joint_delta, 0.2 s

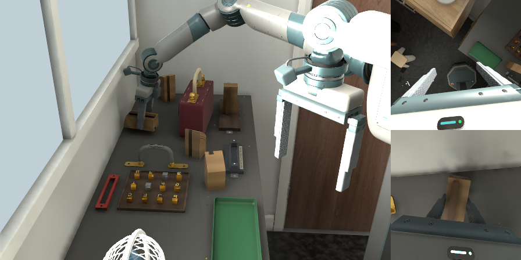R joints -20 102 -21 71 112 -47 32, 393 -861 44, 10 -15 -98, -83 -56 0, 56. L joints 113 18 -90 88 -68 98 -108, 588 30 377, 0 0 -100, 0 -100 0, 128. Torso joints 699. Base. Camera 1170 416 812, -55 -68 -48, -78 63 0

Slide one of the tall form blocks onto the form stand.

R638509368523549508246490 L500499500500500500500500 B500500500
